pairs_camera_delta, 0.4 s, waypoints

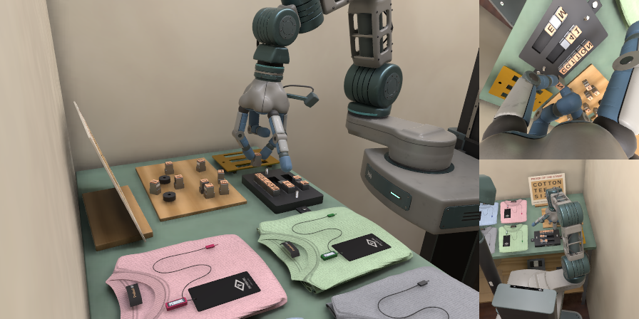R 39 -16 769, -12 93 34, -92 2 -39, 12, tips 0 -16 158, 126 0 136, 0 16 158, 23 0 98. Base. Camera 353, 2 -93 -37

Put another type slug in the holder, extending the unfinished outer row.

position x=+77 y=+13 z=-3 rotation rx=-0.5 ry=-3.4 rz=+0.1 grip=-12 thumb thumb_x=+0 thumb_y=+3 thumb_z=-1 index index_x=+0 index_y=+0 index_z=+0 middle middle_x=+0 middle_y=-5 middle_z=-3 ring ring_x=+0 ring_y=+0 ring_z=+0 | base forward=+0 left=+0 turn_left=+0.0
